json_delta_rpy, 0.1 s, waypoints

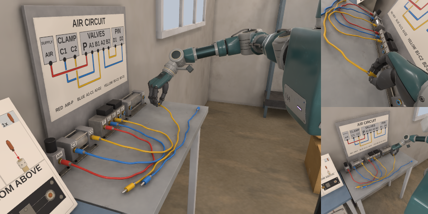R 498 -429 57, 10 6 -99, 67 73 11, 8, tips 15 35 124, 24 58 125, 7 58 125, -10 42 56, -22 41 51. Base. Camera 356 611 454, 12 -92 -37, -99 -12 0

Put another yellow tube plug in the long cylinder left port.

{"arm": {"position": {"x": 16.6, "y": 13.3, "z": 0.1}, "rotation": {"roll": 0.6, "pitch": -0.9, "yaw": 9.5}, "grip": 0.00, "thumb": {"thumb_x": 2.8, "thumb_y": 22.2, "thumb_z": -9.1}, "index": {"index_x": -3.0, "index_y": -11.3, "index_z": -4.2}, "middle": {"middle_x": -1.2, "middle_y": -11.7, "middle_z": -5.4}, "ring": {"ring_x": -0.1, "ring_y": -0.6, "ring_z": 0.4}, "little": {"little_x": 0.6, "little_y": -0.8, "little_z": 0.4}}, "base": {"forward": 0.0, "left": -0.1, "turn_left": 0.0}}
